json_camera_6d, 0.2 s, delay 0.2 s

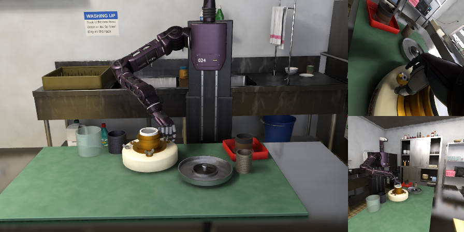R -29 90 1324, 1 95 32, 75 20 -63, 36, tips 13 6 105, 13 73 105, 6 36 62, -8 33 56, -18 32 50. Base. Camera 601, -2 -95 -32
{"arm": {"position": [-0.029, 0.090, 1.324], "rotation": [0.662, -0.251, 0.707, 0.750, 0.203, -0.630], "gripper": 0.036, "thumb": [0.013, 0.006, 0.105], "index": [0.013, 0.073, 0.105], "middle": [0.006, 0.036, 0.062], "ring": [-0.008, 0.033, 0.056], "little": [-0.018, 0.032, 0.050]}, "base": [0.000, 0.000, 0.000]}

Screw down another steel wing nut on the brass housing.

{"arm": {"position": [-0.027, 0.085, 1.329], "rotation": [0.860, -0.160, 0.485, 0.511, 0.273, -0.815], "gripper": 0.036, "thumb": [0.013, 0.006, 0.104], "index": [0.013, 0.073, 0.105], "middle": [0.006, 0.036, 0.062], "ring": [-0.008, 0.033, 0.056], "little": [-0.018, 0.033, 0.049]}, "base": [0.000, 0.000, 0.000]}
